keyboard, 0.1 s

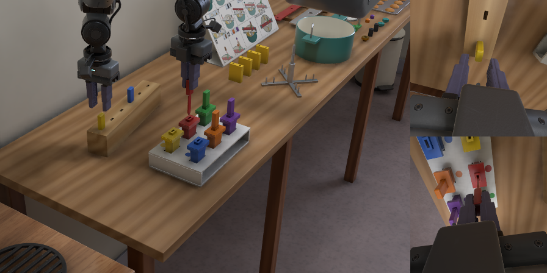R -8 761 1471, 0 100 0, -85 0 53, 11. L -241 825 1458, 0 100 0, 93 0 -37, 30. Base. Camera 969, 2 53 85, 100 -4 0

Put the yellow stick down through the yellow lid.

R> f2 x11 L> f10 w1
